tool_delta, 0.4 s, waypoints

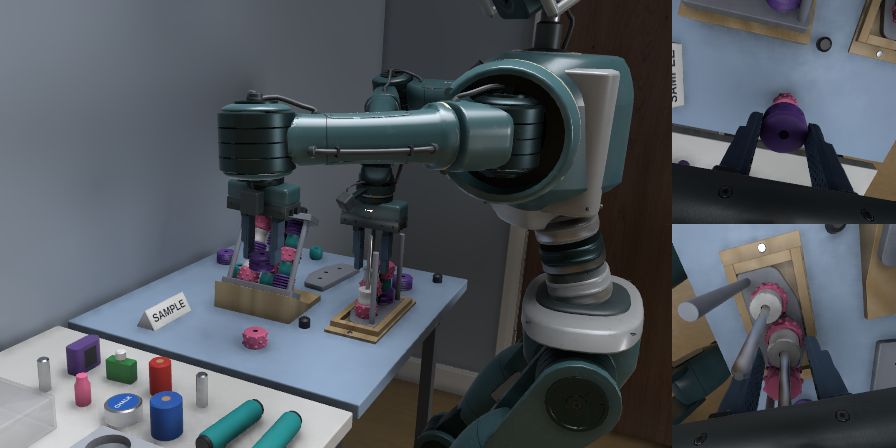R 82 407 1161, 1 100 0, -90 1 44, 39. L -106 359 1054, -1 100 1, 89 1 -45, 41. Base. Camera 510, 1 28 96, 100 -4 0

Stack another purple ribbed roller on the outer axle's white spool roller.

R488503415500501500500 L501502451500500499486 B500500500
